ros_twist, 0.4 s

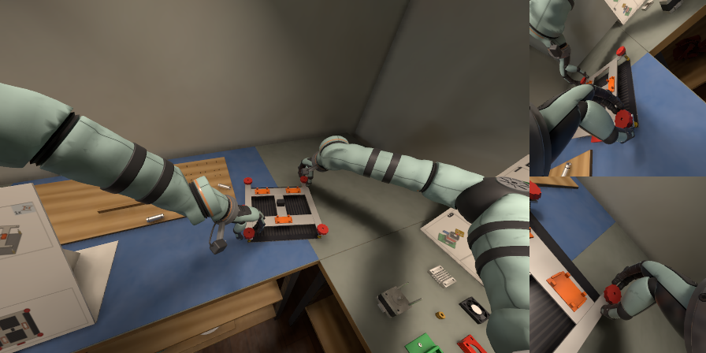R 627 -283 49, -1 -1 -100, 100 1 -1, 38, tips 12 14 105, 20 64 105, 5 65 105. L 448 -50 50, 0 0 -100, -35 94 0, 38, tips 13 -14 104, 20 -64 105, 5 -64 105. Base. Head -12 30. Camera 190 -21 483, 73 -18 -66, -20 -98 4

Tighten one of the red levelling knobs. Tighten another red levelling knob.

right_twist: {linear: {x: 0.002, y: 0.000, z: 0.000}, angular: {x: 0.00, y: 0.01, z: 2.06}}
right_gripper: {position: 0.039}
right_thumb: {thumb_x: 0.000, thumb_y: 0.000, thumb_z: 0.000}
right_index: {index_x: 0.000, index_y: 0.000, index_z: 0.000}
right_middle: {middle_x: 0.000, middle_y: 0.000, middle_z: 0.000}
left_twist: {linear: {x: 0.001, y: 0.001, z: 0.002}, angular: {x: -0.01, y: 0.00, z: 2.10}}
left_gripper: {position: 0.038}
left_thumb: {thumb_x: 0.000, thumb_y: 0.000, thumb_z: 0.000}
left_index: {index_x: 0.000, index_y: 0.000, index_z: 0.000}
left_middle: {middle_x: 0.000, middle_y: 0.000, middle_z: 0.000}
cmd_vel: {linear: {x: 0.000, y: 0.000}, angular: {z: 0.000}}
head: {pan: 0.00, tilt: 0.00}
